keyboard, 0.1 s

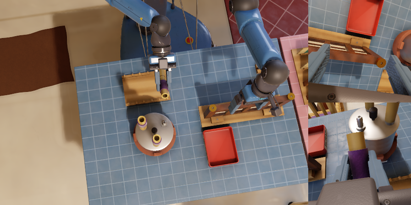R 37 1286 335, 6 51 -86, -100 -3 -9, 30. L 318 1218 246, -17 95 -27, -96 -22 -19, 94. Camera 1485, 0 98 21, 100 0 0

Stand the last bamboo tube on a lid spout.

R> r13 s4 k4 x29
